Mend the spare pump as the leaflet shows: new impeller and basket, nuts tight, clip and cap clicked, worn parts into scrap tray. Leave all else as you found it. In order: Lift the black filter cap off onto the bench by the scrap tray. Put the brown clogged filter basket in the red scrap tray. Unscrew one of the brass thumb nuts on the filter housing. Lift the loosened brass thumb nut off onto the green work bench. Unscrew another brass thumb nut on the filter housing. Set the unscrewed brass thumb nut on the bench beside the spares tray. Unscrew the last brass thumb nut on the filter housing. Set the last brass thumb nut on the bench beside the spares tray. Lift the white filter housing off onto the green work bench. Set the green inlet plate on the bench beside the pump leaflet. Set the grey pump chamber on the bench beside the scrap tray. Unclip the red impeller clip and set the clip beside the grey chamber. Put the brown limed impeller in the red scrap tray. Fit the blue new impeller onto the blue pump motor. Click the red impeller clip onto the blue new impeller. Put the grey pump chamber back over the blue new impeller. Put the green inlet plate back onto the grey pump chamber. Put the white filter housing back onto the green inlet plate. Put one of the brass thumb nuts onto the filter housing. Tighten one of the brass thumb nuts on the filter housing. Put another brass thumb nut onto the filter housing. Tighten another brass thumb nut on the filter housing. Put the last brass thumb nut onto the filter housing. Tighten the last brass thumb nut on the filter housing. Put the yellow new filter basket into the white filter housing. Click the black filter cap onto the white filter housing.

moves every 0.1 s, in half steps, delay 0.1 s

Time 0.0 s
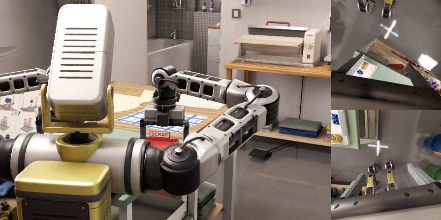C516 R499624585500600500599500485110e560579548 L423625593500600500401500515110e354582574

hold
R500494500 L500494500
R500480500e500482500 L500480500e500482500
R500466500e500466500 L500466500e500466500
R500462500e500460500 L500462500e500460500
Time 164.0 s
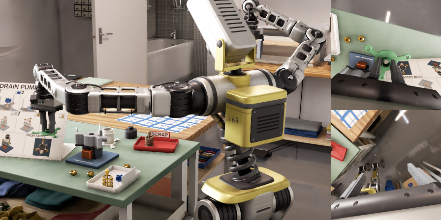C516 R588587760500600500585500553110e644564729 L393641672501600500411501546025e434593613

L486606493
L491600496
L493592496
L495574497
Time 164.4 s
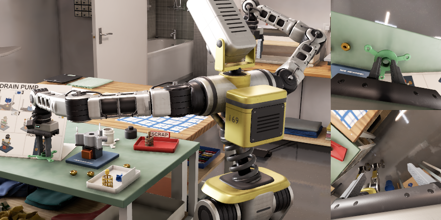C516 R588587760500600500585500553110e644564729 L389664670500600499411501546025e434600614

L498548499
L500524500
hold
hold
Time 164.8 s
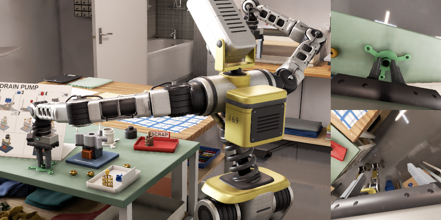C516 R588587760500600500585500553110e644564729 L389673670500600500411500546025e434604615

hold
L500500500500500500516
hold
hold
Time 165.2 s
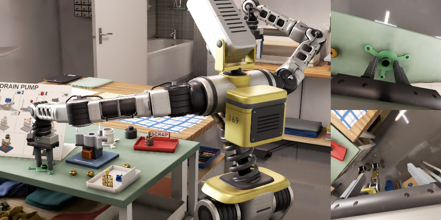C516 R588587760500600500585500553110e644564729 L389673670500600500411500546041e434604615

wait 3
L500478500
L502456501500502500537e496476494
L507436504500516500500
L513424506500530500500
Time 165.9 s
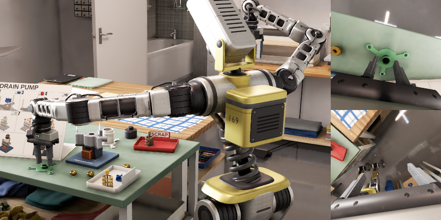C516 R587587760500600500585500553110e644564729 L389668670500600500411500547041e434601615

L517412511500536500500
L522404511500538500500
L530404517500538500500
L540416522501538498500
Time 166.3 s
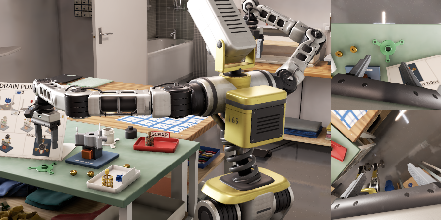C516 R587587760500600500585500553110e644565729 L393649672500600500426500567078e434595612

L560444532499538497500
L579470543498538499500
L590484549500536500500
L590488549500536500500
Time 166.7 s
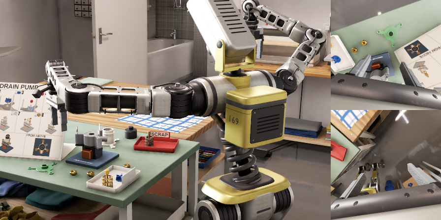C516 R587587760500600500585500553110e644565729 L406636679500600500449500586078e434592613

L587490545500538500500
L582492542501538498500
L562504533501536498500
L540518522499534497500e501496516
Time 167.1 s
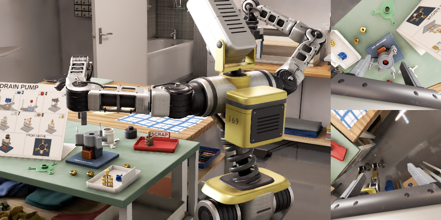C516 R588587760500600500585500553110e644565729 L425634689499600500475500597078e434592618

L521516512498522499500e501496507
hold
hold
hold
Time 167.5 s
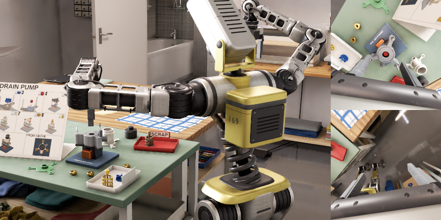C516 R588588760500600500585500553110e644565729 L430636692500600499492501600078e434591621

L498500499
hold
L498500499
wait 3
L500522500
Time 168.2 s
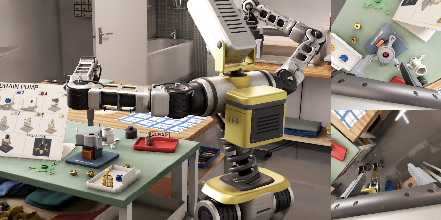C516 R588587760500600500585500553110e644565729 L430636692500600499491501600078e434591621

L501546498503500499500
L501560498
L500560500
L500550500
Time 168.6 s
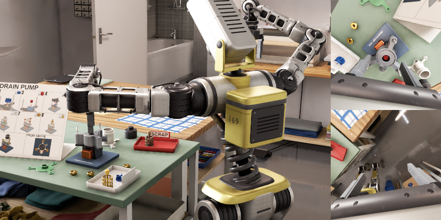C516 R587587760500600500585500553110e644565729 L430644691500600500491500600078e434594619

L500536500
L500518500
hold
hold
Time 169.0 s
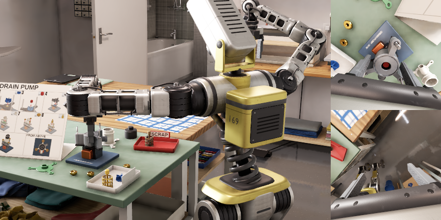C516 R587587760500600500585500553110e644565729 L430653691500600500491500600078e434597619

hold
hold
L502500501
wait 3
L500498500500500500460
L500498500500500500460
L499500502500500500460
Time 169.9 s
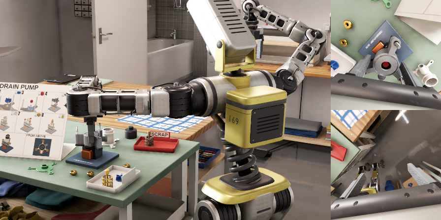C516 R588587760500600500585500553110e644565729 L430652692500600500491500600076e434597619

L500500500500500500490
L500490500500500500490
L500472500500500500490
L500452500
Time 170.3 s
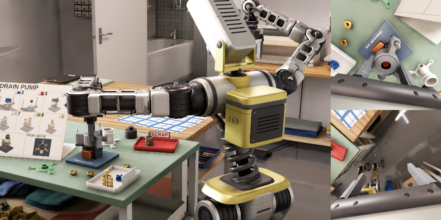C516 R587587760500600500585500553110e644565729 L430652692500600500491500600060e434597619

L502436501
L500428500
L500430500
L513438502
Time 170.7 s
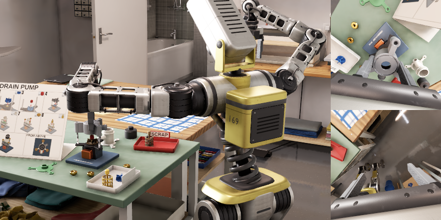C516 R588587760500600500585500553110e644565729 L430639692500600501491499600060e434593620

L535448502
L561466503
L584494506
L597512507e502494519
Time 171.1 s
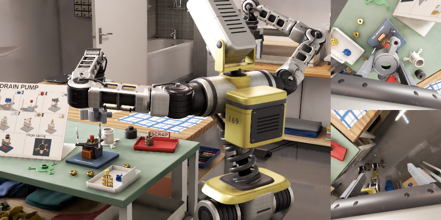C516 R587587760500600500585500553110e644565729 L438628692500600501491499600060e434589621

L599516506
L599516506500498500500
L599518506
L586534507
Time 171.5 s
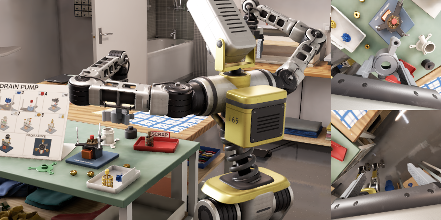C516 R588587760500600500585500553110e644564729 L456630693500600500491499600060e435589627

L563560504
L538582503
L519594503
L508594502
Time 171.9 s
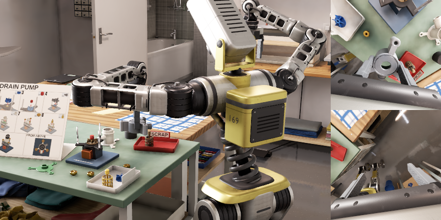C516 R588587760500600500585500553110e644564729 L473641694500600500490500600060e436593633

L504588500
L503572499e502526501
L503556499e503516504
L500540500
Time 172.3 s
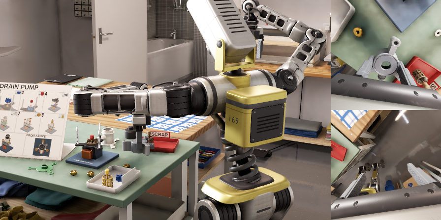C516 R587587760500600500585500553110e644564729 L475662695500600500490500600060e436601634

L500528500
L500516500
L500506500
hold
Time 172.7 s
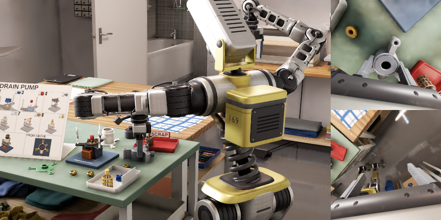C516 R587587760500600500585500553110e644564729 L475669695500600500490500600060e437604634

hold
L500500500500498500516
hold
hold
hold
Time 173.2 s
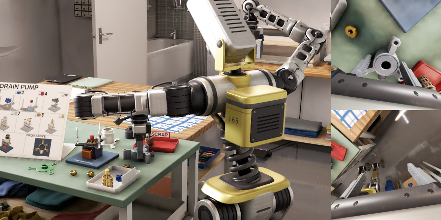C516 R588587760500600500585500553110e644564729 L475669695500600500490500599076e437604634

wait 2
L500468500
L498436499500500500460
L489420499
L481414497
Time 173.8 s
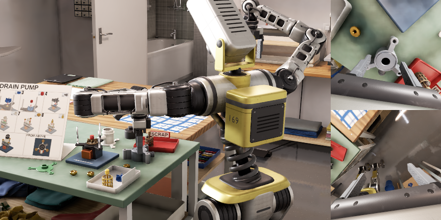C516 R587587760500600500585500553110e644564729 L475665695500600501490499599076e436601634

L474406498
L465404498
L439426497
L414454493
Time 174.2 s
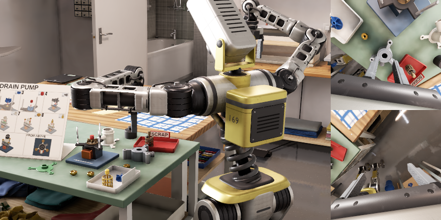C516 R588587760500600500585500553110e644564729 L469642694500600501489499599036e435593630

L399474493
L392484494e497488465
L394488494e498492472
L401490494
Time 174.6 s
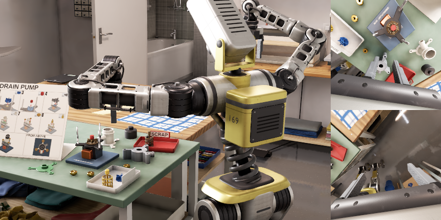C516 R587587760500600500585500553110e644564729 L448635693500600500490500599036e434591623

L423504493
L449518495
L474516498
hold
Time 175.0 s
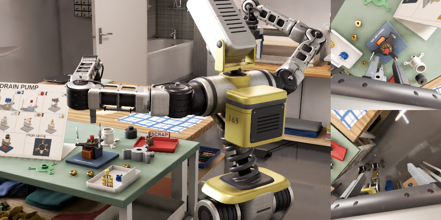C516 R587587760500600500585500553110e644564729 L431635692500600500490500599036e434591620

L500502500500500500500
L502500501
L502504501
L502522501
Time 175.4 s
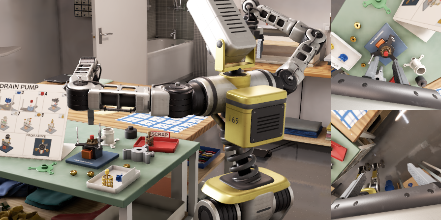C516 R588587760500600500585500553110e644564729 L430636692500600500490500599036e434592620

L502542501
L500554500
L500558500
L500550500
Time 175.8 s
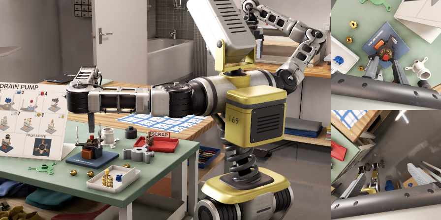C516 R588587760500600500585500553110e644564729 L430644692500600500490500599036e434594620

L500536500
L500518500
hold
hold
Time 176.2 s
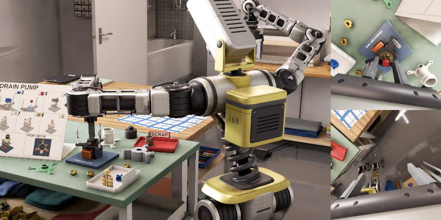C516 R588587760500600500585500553110e644564729 L430652692500600500490500599036e434597619

L500500500500500500464
hold
hold
hold
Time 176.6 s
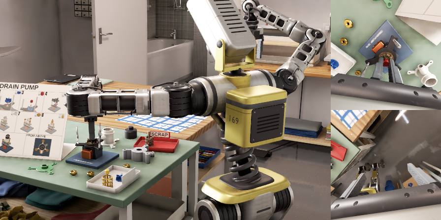C516 R588587760500600500585500553110e644564729 L431652692500600500490500599015e434597619

L499494502
L499472502
L499442502
L500418500
L500418500
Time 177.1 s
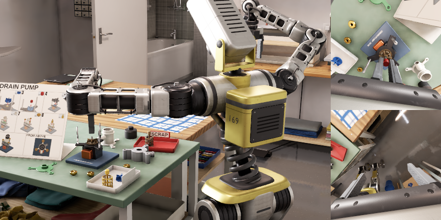C516 R588587760500600500585500553110e644564729 L430644692500600501490499599015e434595619

L500448500
hold
hold
hold
hold
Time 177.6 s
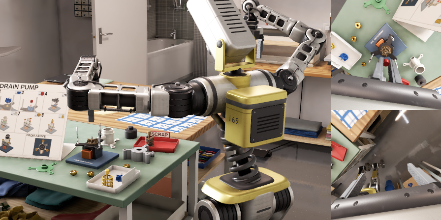C516 R587587760500600500585500553110e644564729 L430635692500600500490500599015e434592620

hold
hold
L500502500
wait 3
B500500504
B500500516
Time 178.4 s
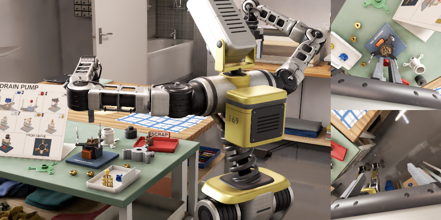C516 R588587760500600500585500553110e644564729 L430635692500600500490500599015e434592620

B500500533
L499500497 B500500548
R496500500 L497500496 B500500559
B500500565
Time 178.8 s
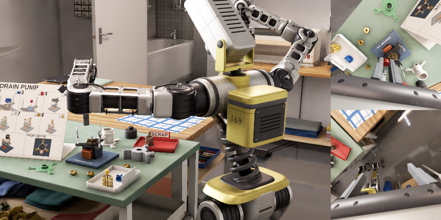C516 R576587762500600500580500560110e636564736 L426635680500600500481500598015e436592609

B500500566
B500500562
B500500553
B500500540
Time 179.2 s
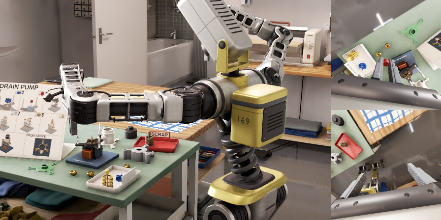C516 R551587762500600500566500575110e614564748 L420635652500600501462499592015e443592584

R502500501 B500500523
L501500503
R504500502
L501500503
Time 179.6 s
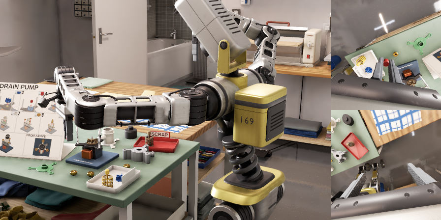C516 R540587761500600500560500580110e605564752 L419635640500600501454499589015e448592575

hold
hold
hold
hold
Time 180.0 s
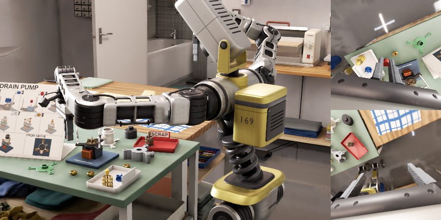C516 R541587761500600500560500580110e605564752 L419635641500600500455500589015e448592576

L521512508500518500500
L544524519500538500500
L566534530500546500500
L580542537500544500500
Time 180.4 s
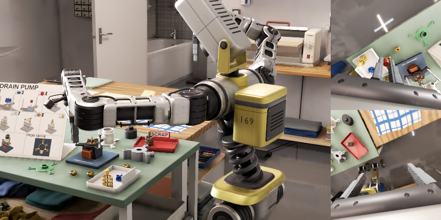C516 R541587761500600500560500580110e605564752 L425638644500600500472500596015e448593575

L590548540500544500500
L592548541500544500500
L592548541499544497500
L592550541499544497500
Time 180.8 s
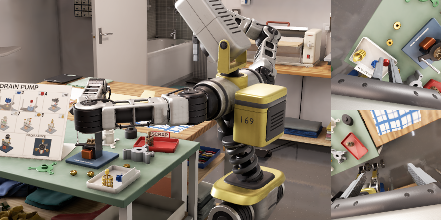C516 R541587761500600500560500580110e605564752 L445649652499600500505500600015e447597579

L591550542500544500500e491520549
L591548542502544501500e493516559
L592548541501544498500
L590550540501544498500
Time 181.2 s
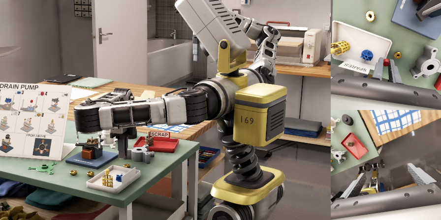C516 R541587761500600500560500580110e605564752 L462658660500600500534500594015e445601591

L577552533500544500500
L558552526500542500500
L531544515502526501500
L509532504
